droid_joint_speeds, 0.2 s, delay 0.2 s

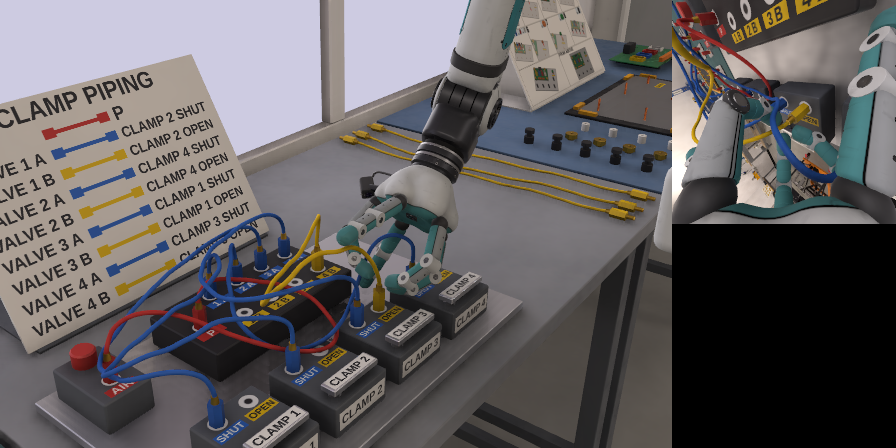R joints -5 43 124 81 46 87, 456 217 89, -1 72 -70, -93 -27 -26, 19, tips 0 -18 133, 111 -36 131, 10 14 133, -10 14 133, -113 -37 129. Torso joints 802. Base. Camera -2 843 558, 57 -69 -45, -77 -64 -1

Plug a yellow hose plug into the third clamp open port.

[0.19, -0.40, 0.17, -0.38, 0.11, 0.29, 0.86, 0.000, -0.016, 0.001, 0.000, 0.000, 0.000, 0.013, 0.016, 0.001, -0.010, 0.018, 0.000, 0.000, 0.000, 0.000, 0.000, 0.000, 0.000, 0.00]
